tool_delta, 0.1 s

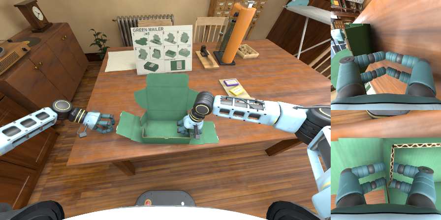R 109 549 291, -14 99 0, -99 -14 1, 0, tips 19 -7 108, 19 8 107, -19 7 108, -19 -7 108. L -246 522 302, 80 60 -2, -60 80 1, 0, tips 19 6 109, 19 -7 109, -19 -6 109, -19 7 109. Base. Head 0 52. Camera 558, 0 79 62, 100 0 0

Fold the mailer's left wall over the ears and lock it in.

R501499504500500500500t500502500i500496498m500495496r500503499 L500489507503500500527t500519503i500481503m500481503r500518503
